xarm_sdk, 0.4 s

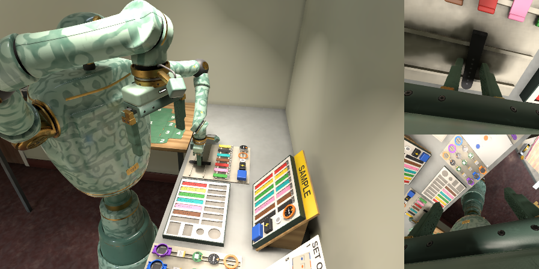R 463 -158 583, 3 0 -100, -10 -99 0, 110. L 190 385 29, -1 0 -100, 40 -92 -1, 31. Base. Camera 790 -491 885, -46 70 -55, 83 55 -1
right.set_servo_cartesian([463.1, -157.7, 582.9, -179.7, -1.8, -6.0])
right.set_gripper_position(850)
left.set_servo_cartesian([189.9, 385.4, 28.8, -179.7, 0.4, 23.3])
left.set_gripper_position(238)
base.move(0.0, 0.0, 0.0)

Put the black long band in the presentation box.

right.set_servo_cartesian([463.4, -157.9, 582.7, -179.7, -1.8, -6.0])
left.set_servo_cartesian([190.3, 385.4, 29.0, -179.7, 0.4, 23.3])
left.set_gripper_position(137)
